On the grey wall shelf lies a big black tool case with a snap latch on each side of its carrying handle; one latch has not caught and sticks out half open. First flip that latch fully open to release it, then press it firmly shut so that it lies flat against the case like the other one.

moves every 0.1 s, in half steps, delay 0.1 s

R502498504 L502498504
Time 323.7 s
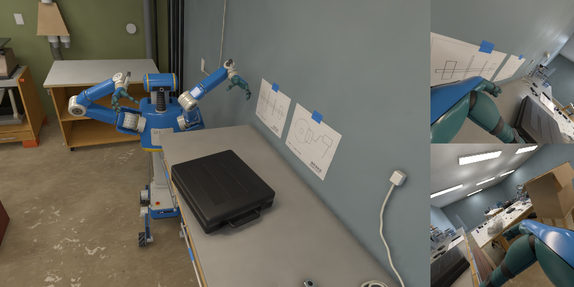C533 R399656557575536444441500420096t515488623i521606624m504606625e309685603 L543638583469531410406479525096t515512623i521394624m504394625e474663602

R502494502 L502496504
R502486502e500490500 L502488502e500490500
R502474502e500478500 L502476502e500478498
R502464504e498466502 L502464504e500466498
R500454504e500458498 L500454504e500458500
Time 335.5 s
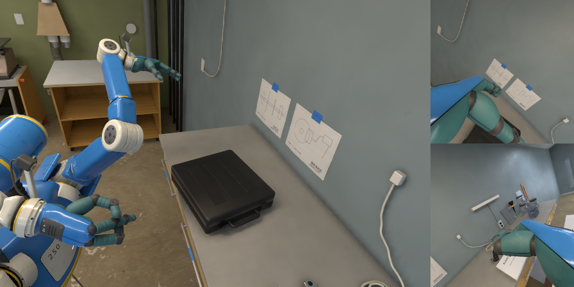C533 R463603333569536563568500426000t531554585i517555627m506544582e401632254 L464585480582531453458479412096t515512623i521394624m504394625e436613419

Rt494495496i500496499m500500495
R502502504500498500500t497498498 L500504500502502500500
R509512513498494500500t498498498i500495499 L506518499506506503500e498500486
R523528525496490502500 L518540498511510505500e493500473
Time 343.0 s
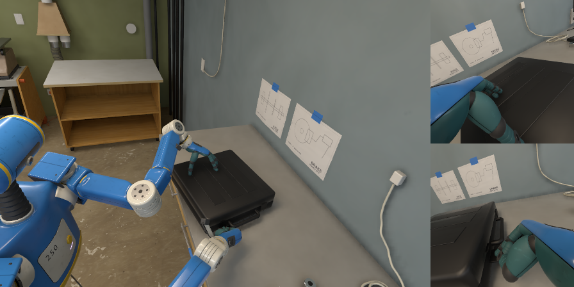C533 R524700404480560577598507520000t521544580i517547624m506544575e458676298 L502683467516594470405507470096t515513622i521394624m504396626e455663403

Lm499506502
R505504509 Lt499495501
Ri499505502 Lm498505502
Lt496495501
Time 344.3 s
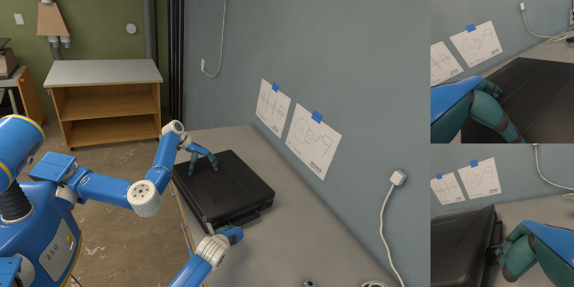C533 R526696400480560577598506520000t521544580i517550625m506544575e458675296 L501683468517594470405508471096t517511622i521394624m505396626e455663403

R515550492 Lt495496500
R505550513i500499500 Lt497496501m496501501
R494534532 Lt495496501m496501501
R490512537 Lt497496501m497500501
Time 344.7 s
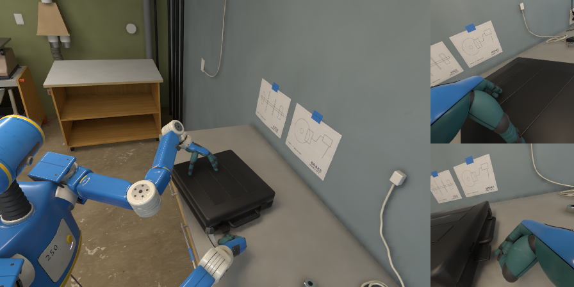C533 R528704398480560577598507520000t521544580i517548624m506544575e458680296 L501683467517594470405508471096t516511622i521394624m504395625e455663403

R492492531 Lt498496501
R498478520 Lm497499501
R502468514 Lt498496501
R505464511
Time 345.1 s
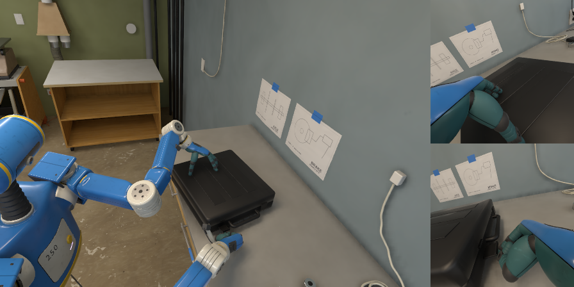C533 R525702402480560577598507520000t521544580i517548625m506544575e458677297 L501683467517594470405508471096t516511622i521394624m504395625e455663403

R502468514 L507534507m497499501e498500496
R498472518 L507536507t496496501m497498501e498500496
R495482526 L507538507t497496501e498500496
R497492528 L507540507t496496501e500510498
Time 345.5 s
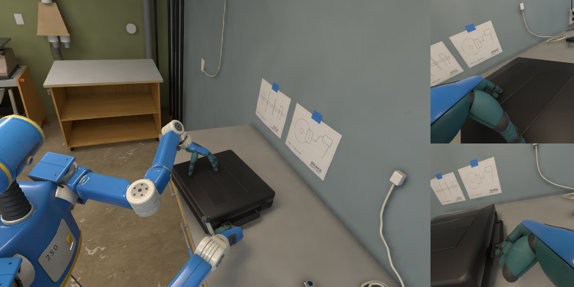C533 R524695403480560577598506520000t521544580i517548625m506544575e459673298 L501683467517594470405508471096t517511622i521394624m504395625e454661403

R497502530 Lt500497501m496497501
R492502535 L508540505t496496501
R489502541 Lt501497501
R489504543 L507540507t499496501
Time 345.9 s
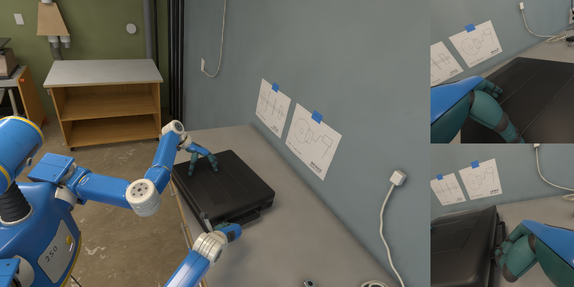C533 R523694405481561577598506519000t521544580i517548625m506544575e459672299 L501683467516594471405508471096t514511622i521394624m503393625e454661403

R489504543 Lt501496501m499500501
L507540511t499496501
R494504538 L504540515t501495501m500503501
R497504530 L502538516t503495502m500504501
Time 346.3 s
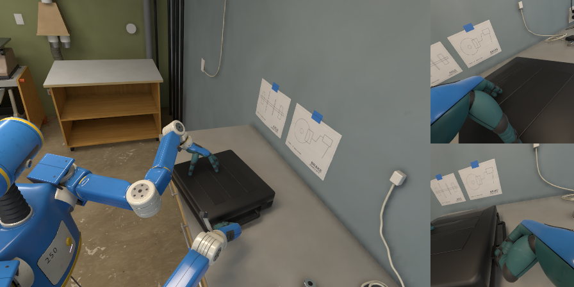C533 R523694405482561577598507518000t521544580i517548625m506544575e459672299 L502684466515594471404507471096t512512621i521394624m502389625e455661403

R497504528 Lt500495502m500506502
Lt500495502m499507502
Lm498507502
Lt502495501m497508502
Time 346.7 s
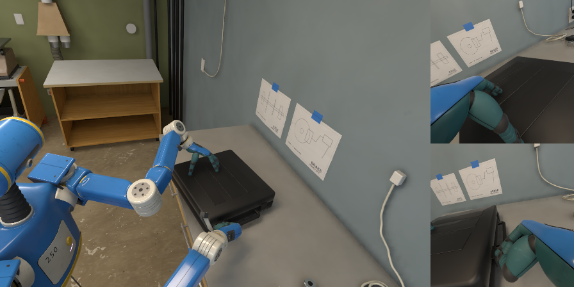C533 R524694405481561577598507519000t521544580i517547624m506544575e459672299 L502684467515594470404506472096t515513621i521394624m506389624e455661404

Lt498494501m497509502
R499500524 L501530510t499494501m497510502
R505496513 L501518510t497494501m496511502e495496487
R517484494i500501500 L501494510t498494502e491472487
R530470467 L499460508m496511503e489452493
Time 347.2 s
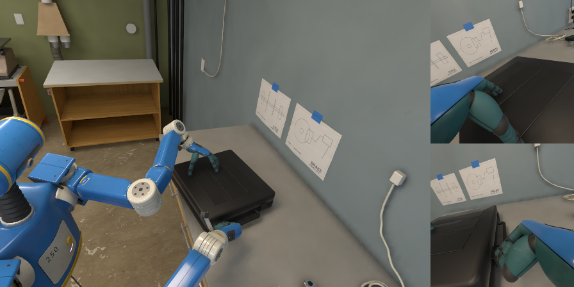C533 R524694405480560577598507520000t521544580i517548624m506544575e459672299 L502684467515594470404506472096t514512621i521394624m505392625e454659403

R534450445 L491426505t500499502e488444499
R529426437i500499500 L485398494t502503501m500499500
R523410440 L475392487t500504500m502494499
R520410450i500499500 L473400487m502493498
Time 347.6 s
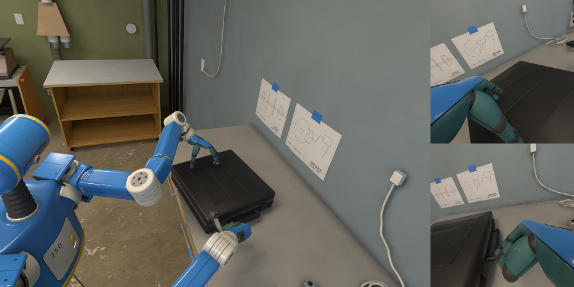C533 R532683396480561577598507520000t521544580i517548624m506544575e458668295 L501670468514594468404504471096t514510623i521394624m502400627e452648404

R516424464i500501500 L477420493t501501500
R513446477i500501500 L486446500t502501500
R507470491 L494470501
R502486498
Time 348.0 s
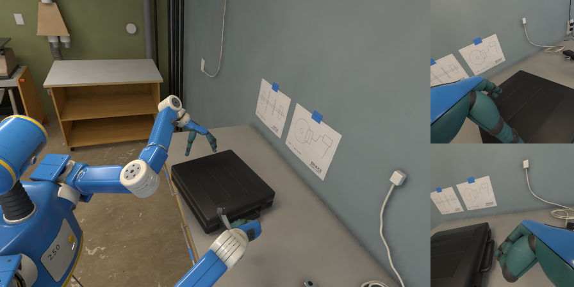C533 R535669388480560577598507520000t521544580i518546624m506544575e458663296 L498655466514594469404505471096t515512623i521394624m504394625e450642405

Ri500502501 L498496502
hold
hold
hold
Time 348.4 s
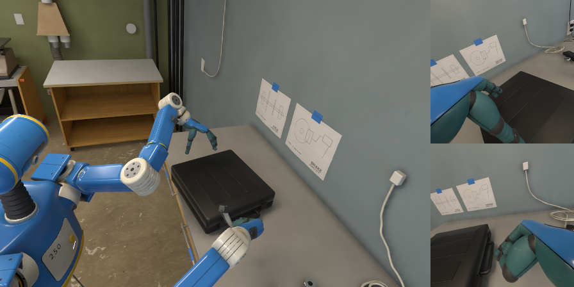C533 R535669388480560577598507520000t521544580i518547624m506544575e458663296 L498655467514594468404504471096t515512623i521394624m504394625e450642405

hold
R496498498
R494498495 L496498500
R491496495 L494496499
